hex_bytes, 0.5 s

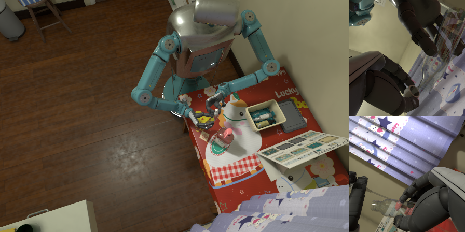R 245 1174 457, 95 -32 -4, -5 -3 -100, 25, tips 13 27 124, 22 66 126, 3 68 125. L 253 1087 465, 11 -44 -89, 99 10 7, 17, tips 13 -31 124, 21 -64 125, 3 -62 125. Base. Camera 2061, 3 93 38, 100 -3 0

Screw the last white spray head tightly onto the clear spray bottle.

800800800800800800E4780F8048097F97F17FA800800800800800800800800800FA5800800800800800800800800800800800800
